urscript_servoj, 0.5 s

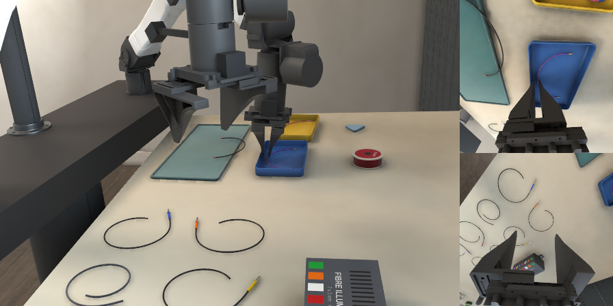R joints 10 29 75 77 91 48, 418 -206 165, -1 -2 -100, 61 79 -2, 75. L joints 31 51 70 58 80 -48, 440 78 22, -8 -15 -99, 98 19 -10, 8. Camera 661 -813 380, -30 88 -36, 95 29 -7
servoj([0.1766, 0.5116, 1.3010, 1.3406, 1.5870, 0.8351]) # right
rq_move(0) # right
servoj([0.5378, 0.8963, 1.2186, 1.0152, 1.4042, -0.8295]) # left
rq_move(228) # left

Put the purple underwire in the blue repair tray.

servoj([0.5375, 0.6930, 1.2631, 1.1480, 1.4043, -0.8293]) # left
